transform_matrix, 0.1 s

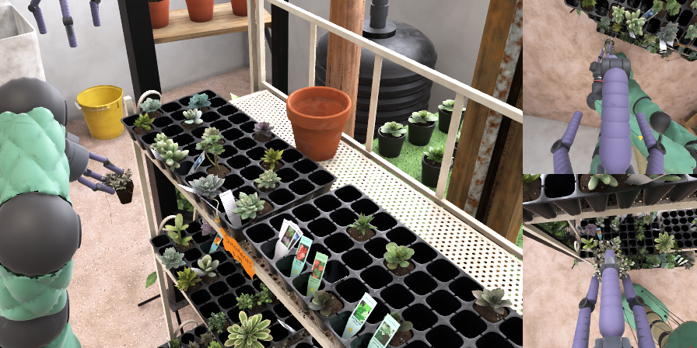R 503 -83 471, 48 -47 -74, -39 -87 30, 43. L 489 -82 823, 0 0 -100, 0 -100 0, 102. Camera -423 -633 1227, 79 17 -59, 19 -98 -2
right matrix: 0.787 -0.387 0.480 0.503 -0.141 -0.870 -0.472 -0.083 0.601 0.304 -0.739 0.471; gripper: 0.043
left matrix: 1.000 0.000 -0.003 0.489 0.000 -1.000 0.001 -0.082 -0.003 -0.001 -1.000 0.823; gripper: 0.102

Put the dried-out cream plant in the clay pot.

right matrix: 0.787 -0.378 0.489 0.464 -0.139 -0.879 -0.456 -0.119 0.602 0.291 -0.744 0.527; gripper: 0.036
left matrix: 1.000 0.000 -0.001 0.489 0.000 -1.000 0.001 -0.083 -0.001 -0.001 -1.000 0.823
